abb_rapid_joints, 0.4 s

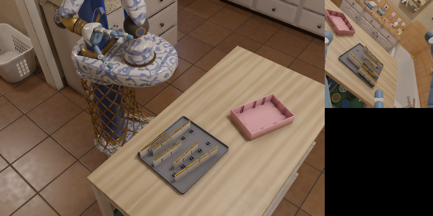R joints 133 3 -1 137 53 105 -67, 107 -229 349, 98 -9 -17, -7 -99 15, 142, tips 0 -82 147, 71 41 147, -71 41 147. Torso joints 573. Base. Camera 670 -1053 1085, -29 61 -74, 91 40 -2
MoveAbsJ [132.6,2.8,-1.4,137.4,52.9,105.2,-67.4], vmax, fine, tool0;
g_MoveTo 142.1;
Set_thumb [0.0,-81.8,146.7];
Set_index [70.7,40.8,146.7];
Set_middle [-70.7,40.8,146.7];
Set_torso [572.9];
Set_base [0.0,0.0,0.0];

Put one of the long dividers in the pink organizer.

MoveAbsJ [132.5,2.7,-1.4,137.5,52.9,105.2,-67.4], vmax, fine, tool0;
Set_base [9.6,7.3,0.0];
